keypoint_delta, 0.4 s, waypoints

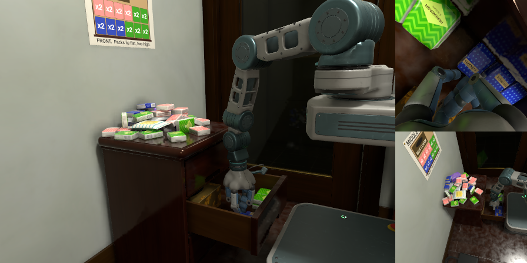R 135 501 885, 5 100 -3, -52 0 -86, 8, tips 0 -14 157, -23 0 97, 0 13 157, 15 0 129. Base. Camera 793, -1 23 97, 100 4 0

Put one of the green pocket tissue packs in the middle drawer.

R500346496495501504477500507t500500500i499500501m500501500r503500497 B500500500
